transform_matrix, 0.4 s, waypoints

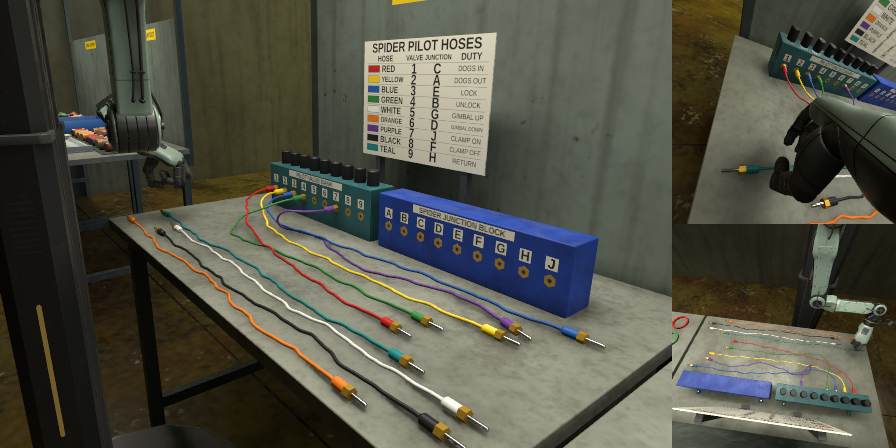R 153 414 87, -2 16 -99, 97 -23 -6, 11, tips 22 35 129, 23 78 131, 8 52 89, -13 48 80. Base. Camera 62 -1089 415, 36 89 -29, 93 -38 0
matrix: 0.241 0.970 -0.021 0.153 0.959 -0.235 0.156 0.414 0.147 -0.058 -0.988 0.087; gripper: 0.011; thumb: 0.022 0.035 0.129; index: 0.023 0.078 0.131; middle: 0.008 0.052 0.089; ring: -0.013 0.048 0.080
base: 0.000 0.000 0.000

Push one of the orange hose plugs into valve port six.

matrix: -0.169 0.983 -0.072 0.052 0.976 0.177 0.130 0.408 0.140 -0.048 -0.989 0.069; thumb: 0.022 0.034 0.129; middle: 0.007 0.053 0.089; ring: -0.013 0.049 0.079
